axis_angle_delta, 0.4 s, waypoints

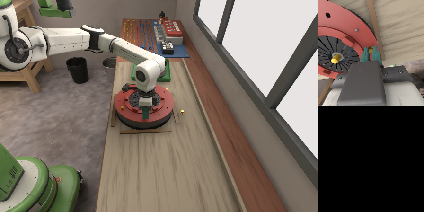R 711 118 115, 0 0 -100, -2 -100 0, 13. Base. Camera 734 -451 696, 4 73 -68, 100 0 6

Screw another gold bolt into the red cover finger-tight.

position: 0.0 0.0 0.0; rotation: 0.01 0.00 -1.00 50.9; gripper: 0.8
base: 0.0 0.0 0.0
